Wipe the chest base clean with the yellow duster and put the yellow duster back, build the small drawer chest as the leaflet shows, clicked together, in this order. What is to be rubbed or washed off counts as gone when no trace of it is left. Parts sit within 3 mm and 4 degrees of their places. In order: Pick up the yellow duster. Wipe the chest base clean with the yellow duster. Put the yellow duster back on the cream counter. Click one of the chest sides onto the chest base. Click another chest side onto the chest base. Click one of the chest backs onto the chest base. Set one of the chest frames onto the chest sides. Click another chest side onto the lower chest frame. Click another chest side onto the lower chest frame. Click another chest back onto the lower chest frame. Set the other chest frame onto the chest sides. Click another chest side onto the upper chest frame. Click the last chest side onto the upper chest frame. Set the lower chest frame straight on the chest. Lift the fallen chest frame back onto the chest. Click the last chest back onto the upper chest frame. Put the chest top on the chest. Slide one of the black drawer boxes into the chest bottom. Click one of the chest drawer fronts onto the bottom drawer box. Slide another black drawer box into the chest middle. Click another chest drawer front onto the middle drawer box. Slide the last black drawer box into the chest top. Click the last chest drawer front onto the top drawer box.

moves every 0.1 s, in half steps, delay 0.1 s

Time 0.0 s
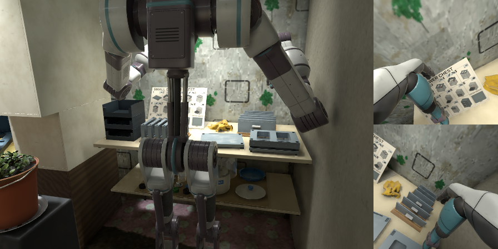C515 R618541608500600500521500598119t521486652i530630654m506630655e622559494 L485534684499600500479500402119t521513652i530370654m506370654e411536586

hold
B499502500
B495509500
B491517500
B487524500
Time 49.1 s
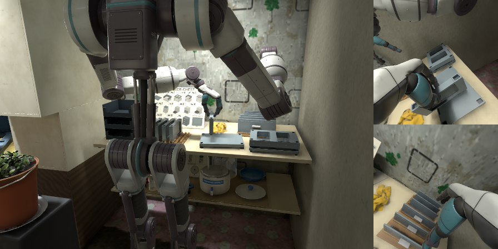C515 R615556639501600500525500597119t521486652i530630654m506630655e593550512 L542581605499600499402499517015t523460653i529424654m506426655e409538590

L627508464501494498500
L621510465501494498500e605506492
L609514468501494498500
L585514476t499480494i500511496
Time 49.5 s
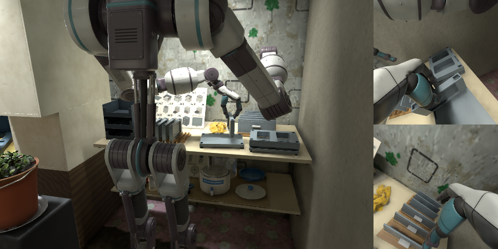C515 R615556639501600500525500597119t521486652i530630654m506630655e593550512 L568583598499600499401499513015t523460653i529424654m506426655e432539588

L560518483501498498500
L531520492
L510520498502498500500
L500512500
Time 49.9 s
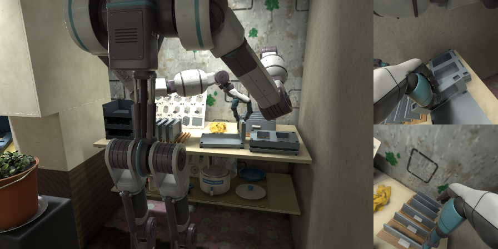C515 R615556639500600500525500597119t521486652i530630654m506630655e593550512 L576587596499600499401499512015t522461653i529424653m506426655e440540586

hold
hold
hold
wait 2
L500504502500504500500
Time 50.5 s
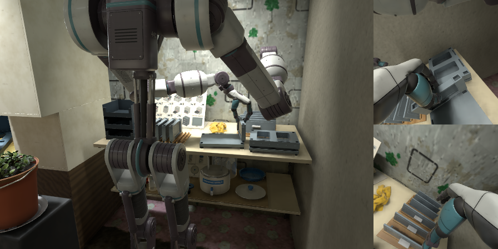C515 R615556639500600500525500597119t521486652i530630654m506630655e593550512 L576588596499600500401499512015t522461653i529424653m506426655e439541586

L502508501498508500500
L504508501497510503500t499480493
L504506501497510503500
hold
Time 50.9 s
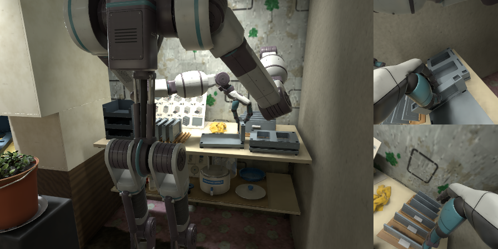C515 R615556639500600500525500597119t521486652i530630654m506630655e593550512 L576589596498600498402498517015t522461653i529424653m506426655e442540586

hold
hold
hold
hold
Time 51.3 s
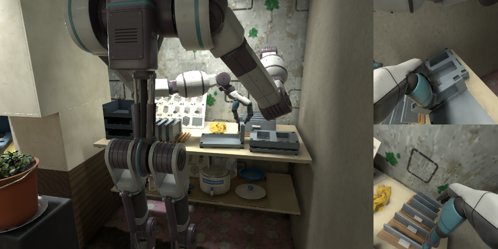C515 R615556639500600500525500597119t521486652i530630654m506630655e593550512 L576589596498600498402498519015t521461653i529424653m506426655e442539586

hold
hold
L498502500502498500500
L498504499
L498508499
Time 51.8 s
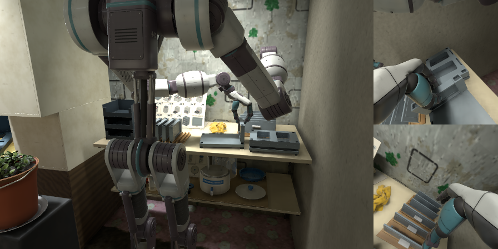C515 R615556639500600500525500597119t521486652i530630654m506630655e593550512 L576590596498600499402498518015t521461653i529424653m506426655e441540586

L500510500
L500512500
L500512500
L500512500
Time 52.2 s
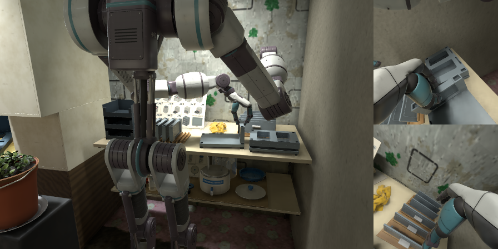C515 R615556639500600500525500597119t521486652i530630654m506630655e593550512 L576592596498600499402498518015t521461653i529424653m506426655e441541585

L500512500
L500512500t498480493
L500514500500500502500
L498516500
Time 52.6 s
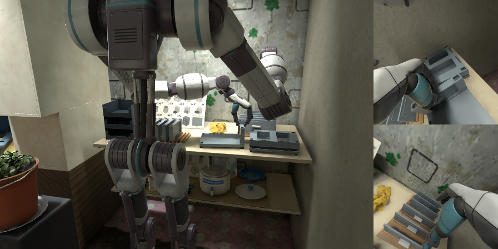C515 R615556639500600500525500597119t521486652i530630654m506630655e593550512 L576594596498600499402498518015t521461653i529425653m506426654e442541584

hold
L498514500
hold
hold
L498516500t500471489i500515494m501513494
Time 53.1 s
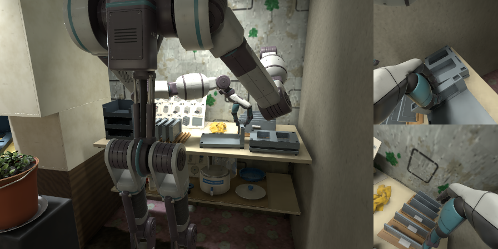C515 R615556639500600500525500597119t521486652i530630654m506630655e593550512 L576594596498600499402498518015t521461652i529425653m506426654e442541584

L498522500t500469488i500517493m501514494
L498524500t500468488
L498522500t504466487i500516494m500512495
hold
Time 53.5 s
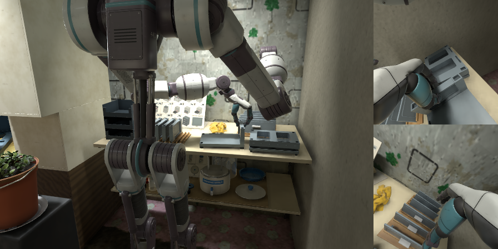C515 R614556638501600500525500597119t521486652i530630654m506630655e593550512 L576594596498600499402498518014t521461652i529425653m506426654e442541584

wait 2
L498518500t502479493i500510497m500507497
L498512500t500496499i500502499m500501499
L498512500t500501500i500499500m500499500
hold
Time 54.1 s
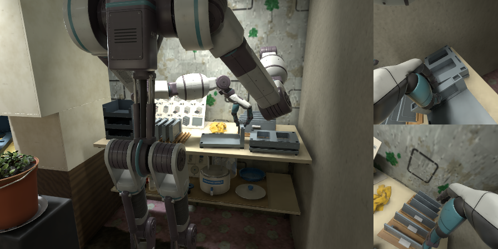C515 R615556639500600500525500597119t521486652i530630654m506630655e593550512 L576594596498600499402498518017t522462653i529424653m506425654e442541584

Lt500501500
L498500500i500499500m500499500
L500486500t500503500i500498500m500498500
L500472498i500498500m500498500
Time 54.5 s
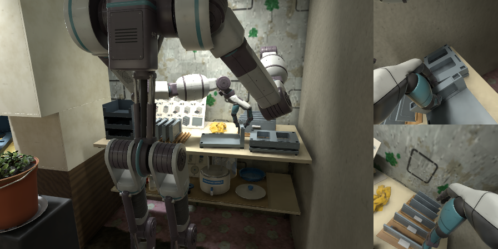C515 R615556639500600500525500597119t521486652i530630654m506630655e594550512 L576594596497600499402497518020t521463653i529422653m506423654e442541584

L498458499t500502500m500499500
L494452501
L477456506i500499501m500496500e476482520
L453468512500502500500i500498501
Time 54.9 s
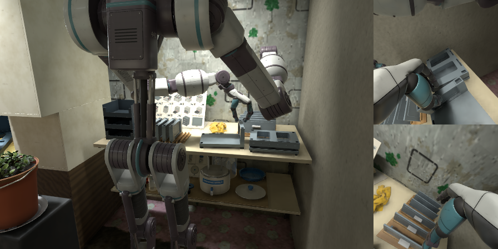C515 R615556639500600500525500597119t521486652i530630654m506630655e593550512 L574585597498600499402498518024t521465653i529421653m506422654e440538588

L422482520
L399488526t500501501
L384494530498502500500
L378498531500504498500
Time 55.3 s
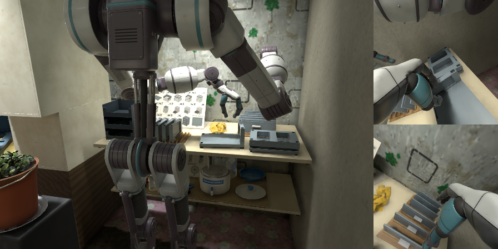C515 R615556639500600500525500597119t521486652i530630654m506630655e593550512 L555581602498600500402498519027t521466653i529419654m506419654e421538590

L378502531
L378504531498504500500e387488496
L378504531e391482493
L376504533498504500500e394480488
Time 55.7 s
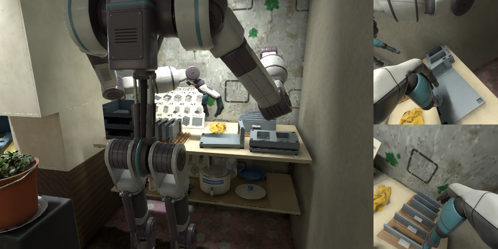C515 R615556639500600500525500597119t521486652i530630654m506630655e593550512 L529581608499600500402499521027t521466653i529419654m506419654e397536589

L376504533
L377502535500502500500
L378504533
L380504532498504500500
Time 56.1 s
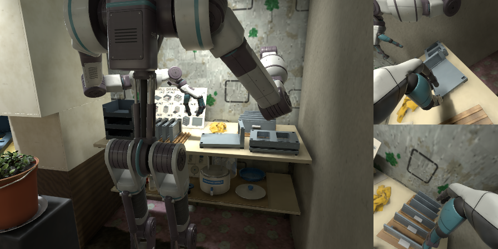C515 R615556639500600500525500597119t521486652i530630654m506630655e593550512 L504582615500600501403500523027t521466653i529419654m506419654e375532584

L392504530
L406506526
L431510520
L456512513500502502500
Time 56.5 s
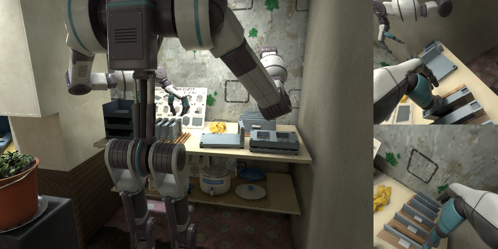C515 R615556639500600500525500597119t521486652i530630654m506630655e593550512 L484582621500600500403500525027t521466654i529419654m506419654e360528579

L479518505
L494520501
L500512500
hold
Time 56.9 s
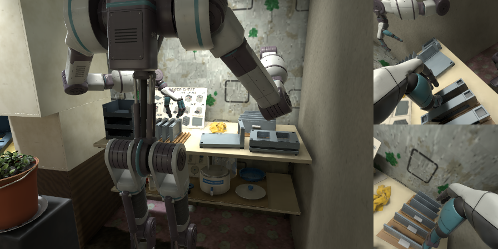C515 R615556639500600500525500597119t521486652i530630654m506630655e593550512 L481586621500600500403500526027t521466654i529419654m506419654e359528578

L500500500
hold
hold
hold
L502510500e500498502
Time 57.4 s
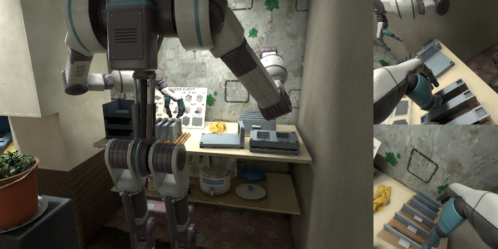C515 R615556639500600500525500597119t521486652i530630654m506630655e593550512 L481586621500600500403500526027t521466654i529419654m506419654e359528578

L505522497498498500500
L505534497
L505540497
L502536500
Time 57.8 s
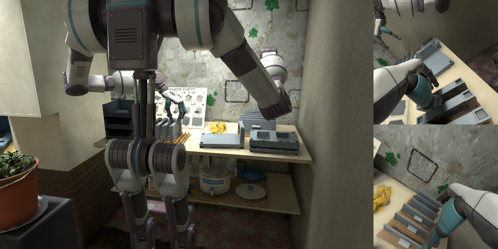C515 R615556639500600500525500597119t521486652i530630654m506630655e593550512 L482592621499600499403500525027t521466654i529419654m506419654e361530577

L500524500
L500512500
hold
hold
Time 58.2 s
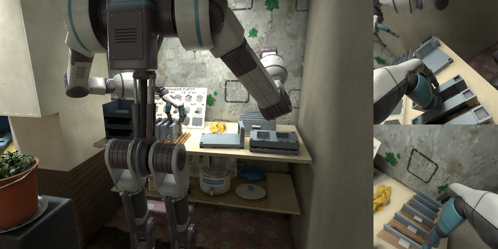C515 R615556639500600500525500597119t521486652i530630654m506630655e593550512 L482595621499600499403500525027t521466654i529419654m506419654e361532577

hold
Lt500495500i500501501m500503501
Lt500494500i500503501m500504501
Lt500494500i500504500m500505500
Lt500494500i501506500m500506500
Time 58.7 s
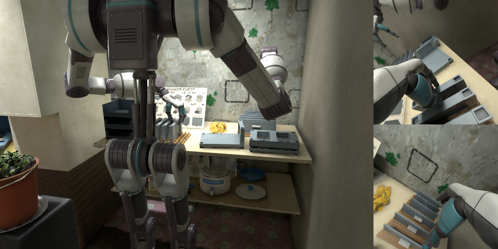C515 R615556639500600500525500597119t521486652i530630654m506630655e593550512 L482595621499600499403499525019t521461654i529421655m506422655e361531577

Lt500499500i501506500m500501500
Lt500495498i500502499m500502499
Lt501485495i499507497m500505497
Lt502476492i499511495m500507496
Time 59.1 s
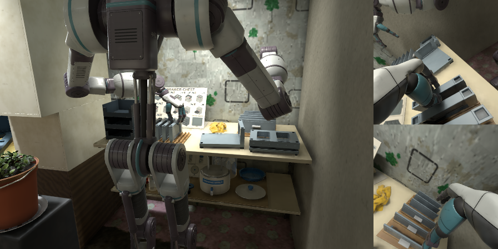C515 R615556639500600500525500597119t521486652i530630654m506630655e593550512 L482595621499600499403499525017t521460653i530423655m506423655e361532577

L500500500t503475492i500514495m501508497
Lm501508497
Lt503477492
hold
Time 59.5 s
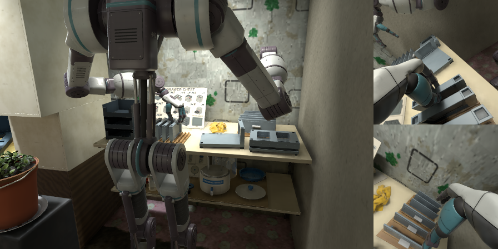C515 R615556639500600500525500597119t521486652i530630654m506630655e593550512 L482595621499600499403499525015t522459653i530424654m506423655e361532577

Li499514495
L500492500
L500478500
L504464499
L511458495500498500500
L531460484500496500500
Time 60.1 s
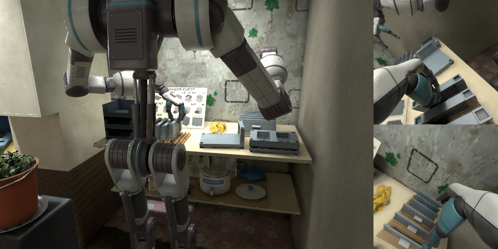C515 R615556639500600500525500597119t521486652i530630654m506630655e593550512 L483590621499600499403500525015t522459653i530423654m506423655e361530578

L559468473500494500500
L586478457500492500500
L607486448500490500500e563522519
L612494445500488498500e571528519
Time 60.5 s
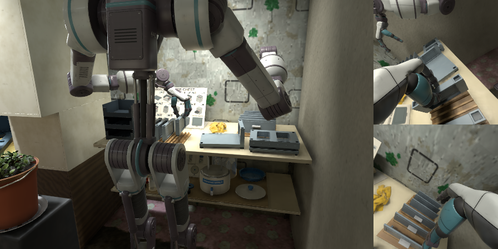C515 R615556639501600500525500597119t521486652i530630654m506630655e593550512 L496584614499600499402499520015t522459653i530423654m506423655e370533581

L609498450501488498500
L590506456500492498500
L569506470501494498500
L541512483
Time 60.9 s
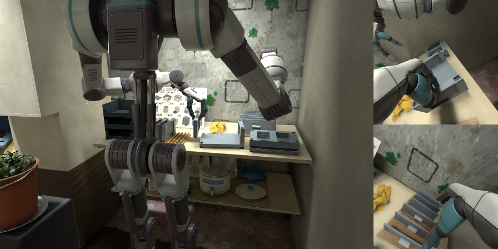C515 R615556639500600500525500597119t521486652i530630654m506630655e594550512 L518584604500600499401500512015t522459653i530423654m506423655e384539584

L518520491500498500500
L504514499
hold
L498502500
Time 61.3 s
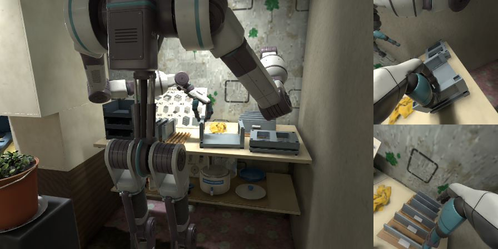C515 R615556639500600500525500597119t521486652i530630654m506630655e593550512 L522587602500600500401500511015t522459653i530423654m506423655e387540583

hold
hold
hold
hold
L500504500
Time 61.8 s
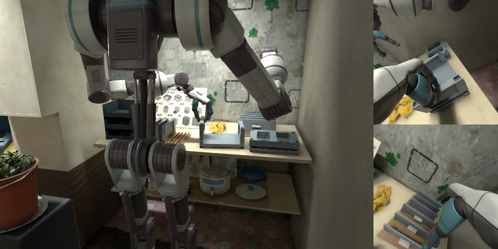C515 R615556639500600500525500597119t521486652i530630654m506630655e593550512 L521588602500600500401500511015t522459653i530423654m506423655e386540583

L502510500502502500500
L502512500502504500500
L502512500
L502510500
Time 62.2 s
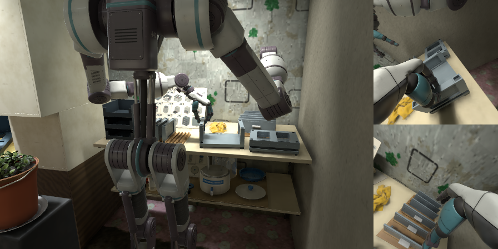C515 R615556639500600500525500597119t521486652i530630654m506630655e593550512 L522590603500600501401500513015t522459653i530423654m506423655e387541582

L500512500
L500512500
L500512500
L500510500
